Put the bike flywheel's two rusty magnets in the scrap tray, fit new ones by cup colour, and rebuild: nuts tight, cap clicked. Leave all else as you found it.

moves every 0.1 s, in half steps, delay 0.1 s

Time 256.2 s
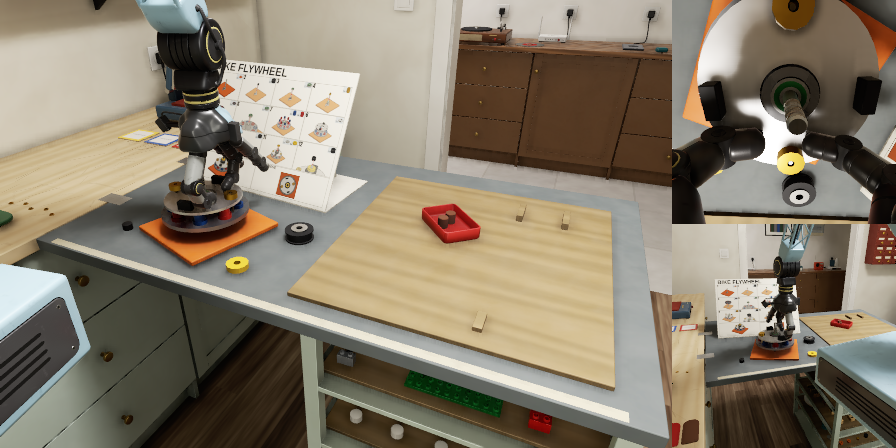C529 R439599462502600505538495592031t500472658i530624657m500526660r470625657e420435394

R561500483m500499500
R537502532m500495499
R485502570
R444500567
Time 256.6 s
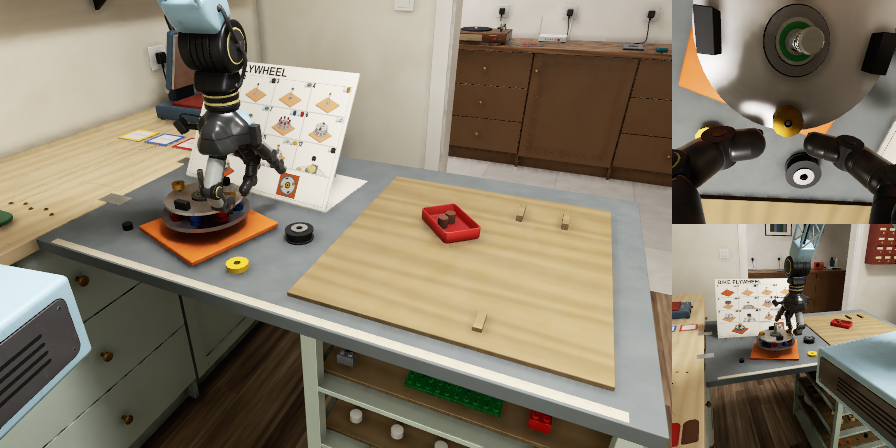C529 R449599460501600505538495593032t500472658i530624657m500527660r470625657e427435393

R440498519t500501500
R465500467t500505499
R516500429
R556496433t500501500
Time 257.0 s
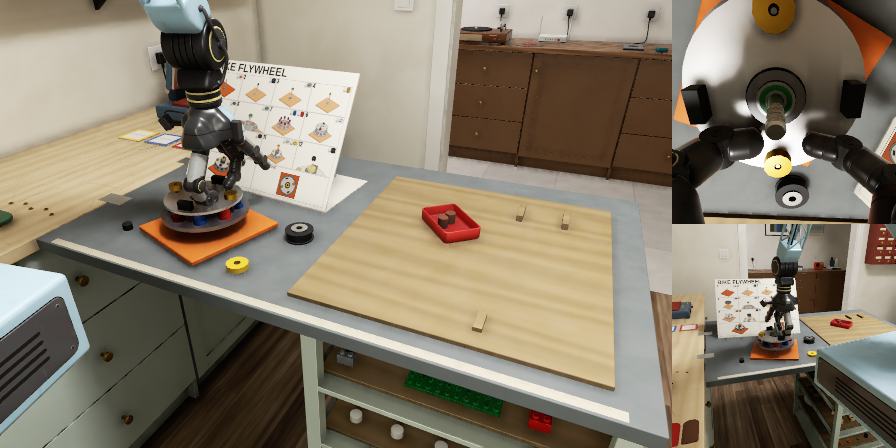C529 R439600463502600505538495593032t500471658i530624657m500526660r470625657e421436395

R561500483m500498499
R537502535m500494498
R484500571
R443500566m500499500
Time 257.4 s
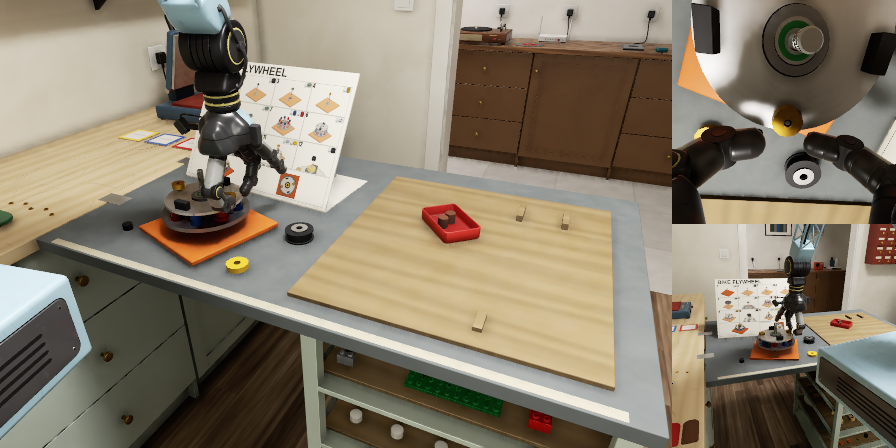C529 R449599460501600505538495592031t500472658i530624657m500527660r470625657e427435393

R440498519
R466500466t500505498
R516500429
R556498433
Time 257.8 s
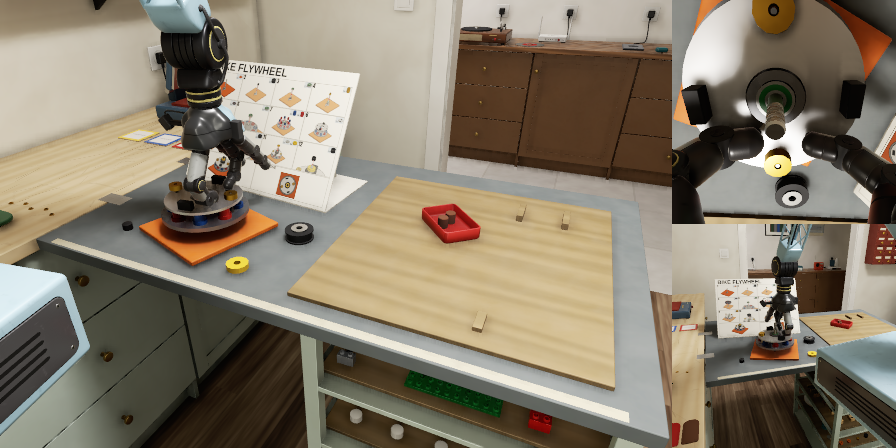C529 R439600463502600505538495593032t500471658i530624657m500526660r470625657e421436395

R561502483
R537502535m500494498
R484500571
R444500567
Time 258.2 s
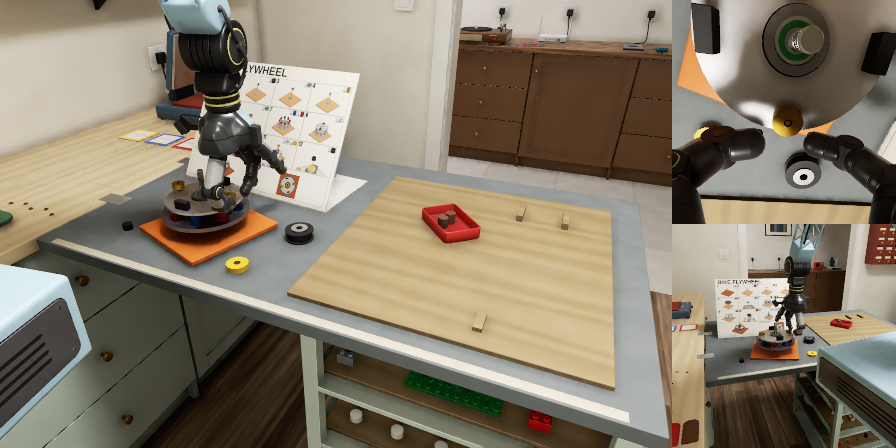C529 R449599460501600505538495592031t500472658i530624657m500526660r470625657e427435393

R445498525
R473498483
R508500462
R526498475500498500500t500501500
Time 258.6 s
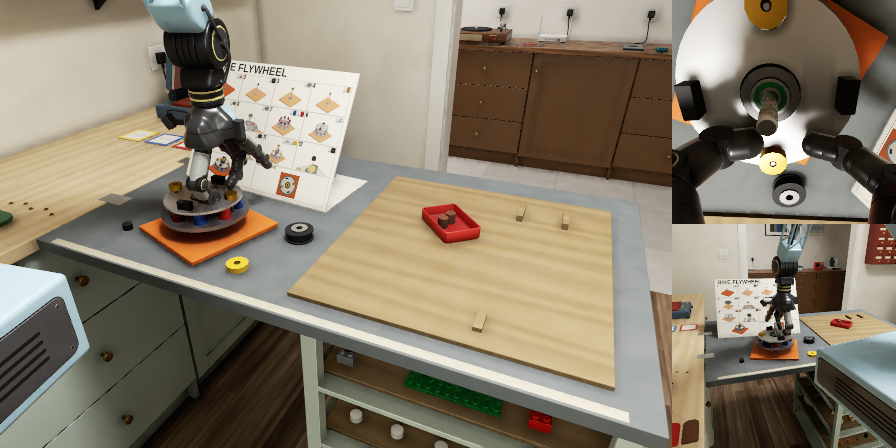C529 R440600465502600505537495593032t500471658i530625657m500526660r470625657e421436396

R521500490500488500500
R507500496500480500500
R502500499500486500500
hold
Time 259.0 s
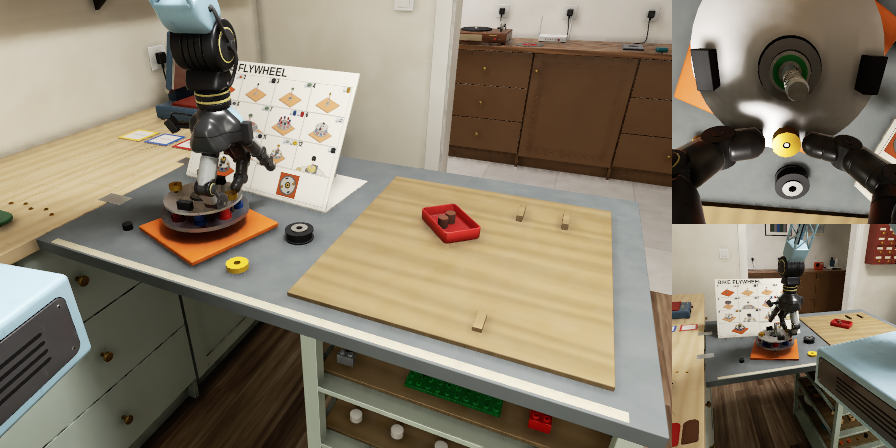C529 R444599461502600505530494595031t500472658i530625657m500526660r470625657e425435394

hold
hold
hold
hold
R503502503500498500500t500503500m500497500
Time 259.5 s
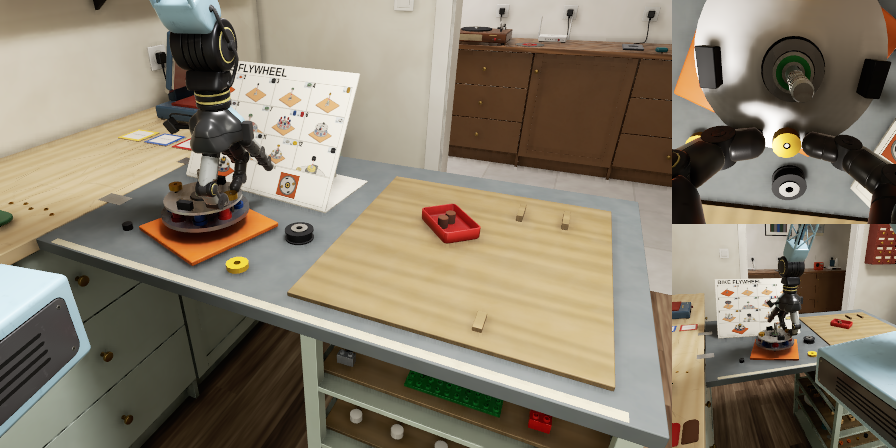C529 R444600462501600505528495596031t500472658i530625657m500526660r470625657e425435394

R504504505t500505500m500495500
R504504505m500495500
Rt500504500m500495500
Rt500498500m500495500
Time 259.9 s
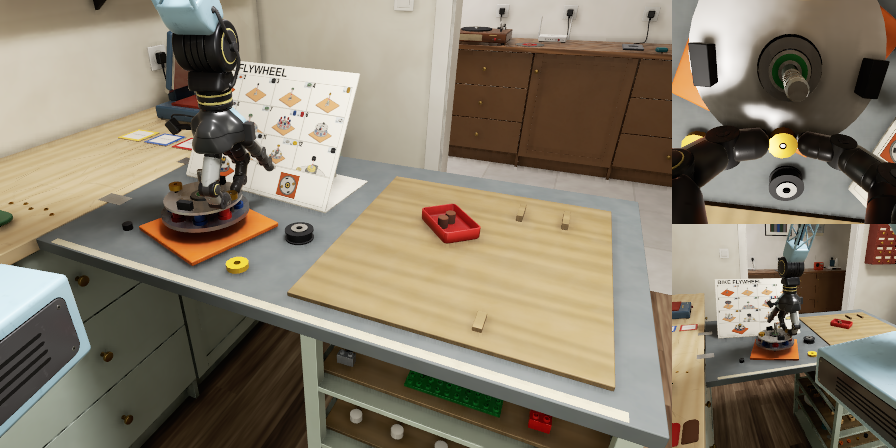C529 R445600462501600505527495596023t500475658i530625657m500521660r470625657e426436394

Rt500501499i500499501m500496498r500499501
Rt500507496i500495504m500487493r500494505
R500500500500498500500t500514493i500493506m500479487r500493506
Rt500515492i500493506m500477486r500493506
Rt500516492i500492506m500476486r500492506
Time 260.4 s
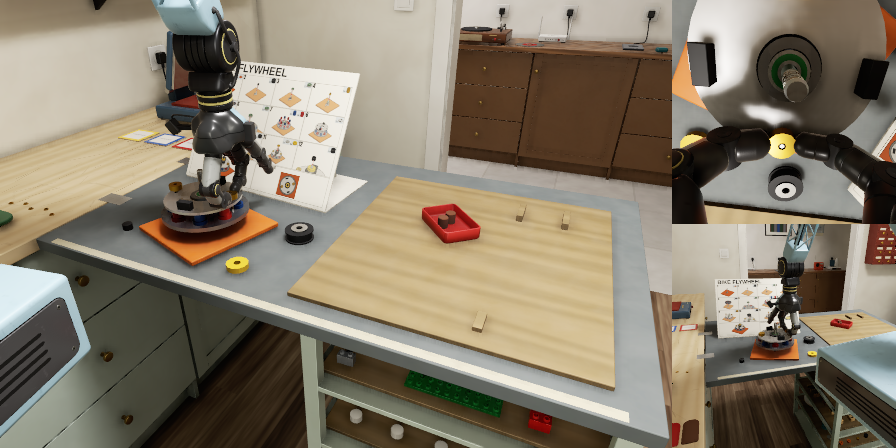C529 R445600463501600505527495596018t500477657i530620661m500518659r470620661e426436394

Ri500492506r500492506
Ri500492506r500492506
Ri500492505r500492505
R502496499i500492505m500476486r500492505
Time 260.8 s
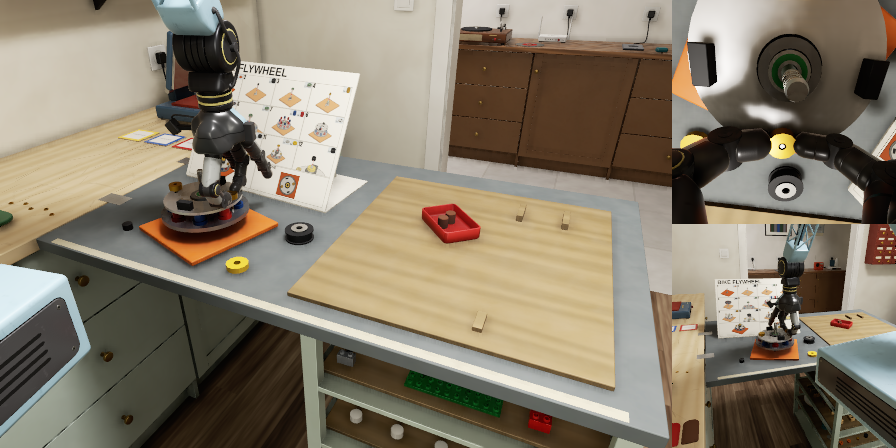C529 R445600462501600505527495596018t500477657i530611668m500518659r470611668e426436394

Ri500494504r500492505
Ri500493504r500492504
hold
Ri500498501
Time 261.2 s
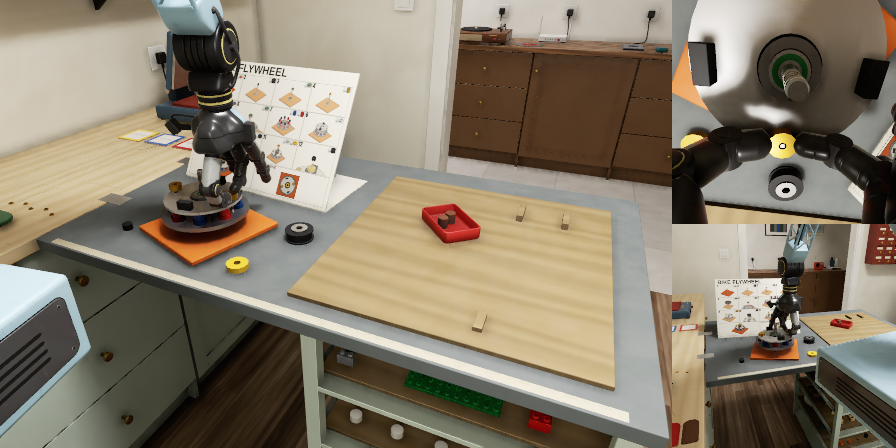C529 R445600462501600505527495596018t500477657i530602673m500518659r470601674e426436394

R500498500500508500500i500498501r500496502
R500498500500520500500
R500498500500528500500
R500498500500530500500
